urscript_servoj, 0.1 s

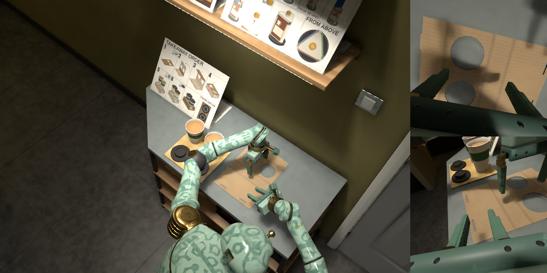R joints 86 -2 -74 82 -114 54 -37, 507 248 92, -7 85 -53, 100 8 0, 36. L joints 88 50 -55 77 -143 124 -99, 631 363 55, -2 -16 -99, -98 -21 5, 110. Torso joints 111. Base. Camera -96 -247 1615, 33 46 -82, 81 -59 -1
servoj([1.4957, -0.0388, -1.2854, 1.4387, -1.9827, 0.9486, -0.6521]) # right
rq_move(171) # right
servoj([1.5312, 0.8792, -0.9579, 1.3442, -2.4910, 2.1575, -1.7269]) # left
rq_move(0) # left
set_torso([0.111])
set_base([0.000, 0.000, 0.0000])

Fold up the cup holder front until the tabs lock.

servoj([1.4930, -0.0382, -1.2860, 1.4376, -1.9808, 0.9478, -0.6551]) # right
servoj([1.7280, 0.7412, -1.1906, 1.0756, -2.5171, 2.1471, -1.8090]) # left
set_torso([0.112])
set_base([0.000, 0.000, -0.0001])
